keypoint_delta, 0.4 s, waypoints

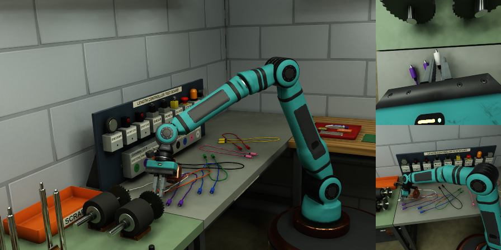R -141 626 1445, -17 86 -47, -94 0 33, 14. Camera 668, -1 25 97, 100 5 0

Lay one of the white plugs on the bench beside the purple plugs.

R499525496488500504513501495
